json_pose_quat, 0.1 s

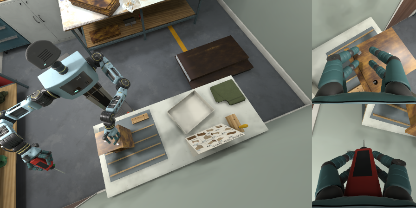R 463 -441 510, 74 -6 -67, 8 100 0, 35, tips 19 -27 129, 19 24 129, -19 25 130, -19 -24 130. L 603 -71 413, 40 -45 -80, -80 -60 -6, 21, tips 19 19 131, 19 -19 131, -19 -20 131, -19 19 131. Base. Camera 876 147 1335, -27 20 -94, 67 74 -4
{"right": {"position": [0.463, -0.441, 0.510], "rotation": [0.407, 0.039, 0.913, -0.016], "gripper": 0.035, "thumb": [0.019, -0.027, 0.129], "index": [0.019, 0.024, 0.129], "middle": [-0.019, 0.025, 0.130], "ring": [-0.019, -0.024, 0.130]}, "left": {"position": [0.603, -0.071, 0.413], "rotation": [0.117, 0.846, -0.430, 0.294], "gripper": 0.021, "thumb": [0.019, 0.019, 0.131], "index": [0.019, -0.019, 0.131], "middle": [-0.019, -0.020, 0.131], "ring": [-0.019, 0.019, 0.131]}, "base": [0.000, 0.000, 0.000]}

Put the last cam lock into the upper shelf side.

{"right": {"position": [0.462, -0.439, 0.512], "rotation": [0.407, 0.039, 0.913, -0.017], "gripper": 0.020, "thumb": [0.018, 0.004, 0.116], "index": [0.019, -0.020, 0.101], "middle": [-0.019, -0.020, 0.102], "ring": [-0.018, 0.020, 0.102]}, "left": {"position": [0.538, -0.044, 0.413], "rotation": [0.118, 0.846, -0.431, 0.290], "index": [0.019, -0.018, 0.131], "middle": [-0.019, -0.019, 0.131], "ring": [-0.019, 0.020, 0.131]}}
